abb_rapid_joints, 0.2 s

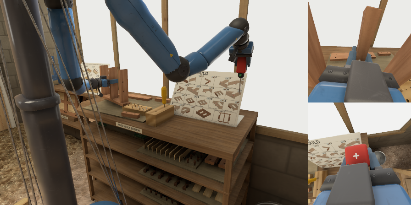R joints 18 32 91 23 -84 -27, 719 -337 334, 68 18 -71, 25 -97 0, 46. L joints 55 -4 87 94 -54 -101, 485 485 183, 100 3 -3, 3 -100 -5, 22. Torso joints 772. Base. Camera -261 -782 455, 63 72 -30, 74 -67 -3
T_ROB_R: MoveAbsJ [18.5,32.4,91.0,22.7,-84.1,-27.2], vmax, fine, tool0;
T_ROB_R: g_MoveTo 46.1;
T_ROB_L: MoveAbsJ [55.4,-4.4,86.5,93.7,-54.0,-101.3], vmax, fine, tool0;
T_ROB_L: g_MoveTo 22.0;
Set_torso [771.7];
Set_base [0.0,0.0,0.0];

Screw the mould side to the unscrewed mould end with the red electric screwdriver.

T_ROB_R: MoveAbsJ [17.9,31.6,92.5,22.6,-84.6,-26.9], vmax, fine, tool0;
T_ROB_R: g_MoveTo 36.5;
T_ROB_L: MoveAbsJ [53.3,-7.0,98.6,81.2,-51.4,-100.8], vmax, fine, tool0;
T_ROB_L: g_MoveTo 0.1;
Set_base [-0.1,-0.2,0.0];
